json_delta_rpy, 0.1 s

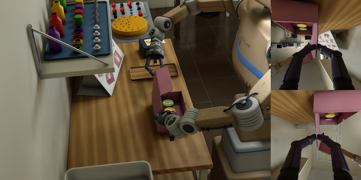R 489 -150 159, 17 89 -43, -98 19 0, 0, tips 0 -4 144, 0 8 145. L 494 161 160, 14 -89 -42, 99 16 -1, 0, tips 0 8 145, 0 -5 145. Base. Camera 660 1454 1237, -4 -81 -59, -99 9 -6

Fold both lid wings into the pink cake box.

{"right": {"position": {"x": -5.9, "y": 2.9, "z": -0.9}, "rotation": {"roll": 0.0, "pitch": -0.1, "yaw": -2.9}}, "left": {"position": {"x": -6.1, "y": -2.0, "z": -0.7}, "rotation": {"roll": 0.0, "pitch": 0.0, "yaw": 2.8}}}
